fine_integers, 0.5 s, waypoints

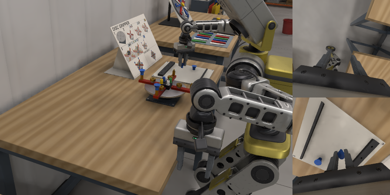R 409 -412 69, 0 0 -100, 70 71 0, 19. L 107 548 162, 0 -1 -100, 100 1 0, 61. Base. Camera 12 1158 662, 32 -83 -45, -92 -38 5
40881,-41217,6908,11876,29038,4,1887,10682,54787,16200,22101,22301,-88,6086,0,0,0

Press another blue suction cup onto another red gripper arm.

34153,-24864,11370,11885,29068,21,8,10702,54784,16197,22096,22298,-102,6086,-1,0,1
